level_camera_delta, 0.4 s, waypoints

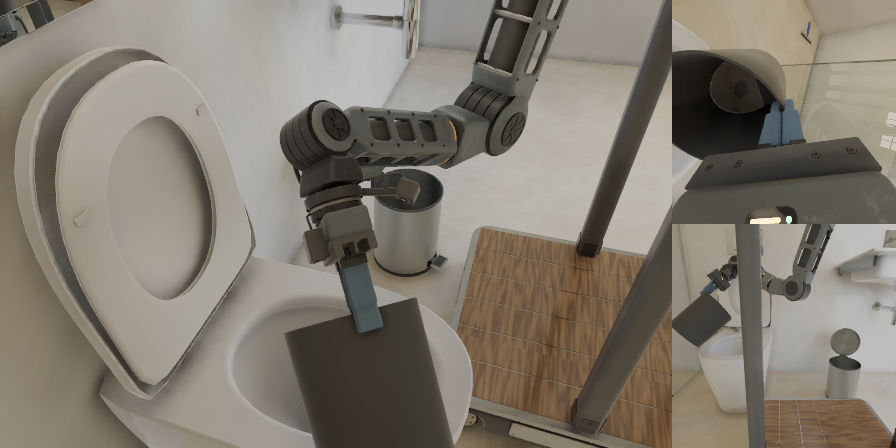R 11 473 371, 23 64 -74, 19 -77 -61, 6. Camera 1145, -3 66 75, 100 5 0

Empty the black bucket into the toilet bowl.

R496504500495500498495
